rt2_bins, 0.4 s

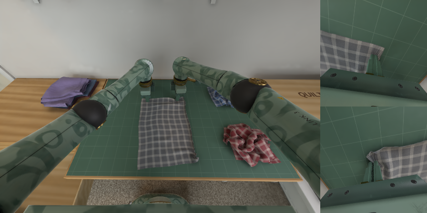R 624 -98 816, 1 0 -100, -100 -5 -1, 3. L 613 73 814, 1 0 -100, 100 5 1, 0. Base. Head 0 52. Camera 158 0 1324, 62 0 -78, 0 -100 0

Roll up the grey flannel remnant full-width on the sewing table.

0 128 128 128 128 127 129 246 128 128 128 128 128 128 253 128 128 128 128 128
